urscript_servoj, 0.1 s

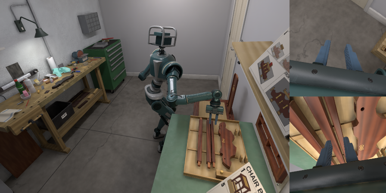R joints -55 61 68 100 -126 105 -82, 182 -681 895, -19 -32 -93, 86 -51 0, 26. L joints -43 8 55 128 -123 64 -40, 224 488 775, 66 10 -75, 0 -99 -14, 33. Torso joints 342. Base. Camera -388 -1439 1713, 12 83 -54, 97 -20 -10
servoj([-0.9658, 1.0688, 1.1805, 1.7404, -2.2033, 1.8376, -1.4288]) # right
rq_move(194) # right
servoj([-0.7469, 0.1336, 0.9584, 2.2307, -2.1393, 1.1192, -0.7011]) # left
rq_move(178) # left
set_torso([0.342])
set_base([0.000, 0.000, 0.0000])

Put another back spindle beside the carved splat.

servoj([-0.9724, 1.0548, 1.1690, 1.6676, -2.3781, 1.7792, -1.5262]) # right
servoj([-0.7471, 0.1343, 0.9598, 2.2323, -2.1389, 1.1209, -0.6993]) # left
set_base([0.000, 0.000, -0.0001])
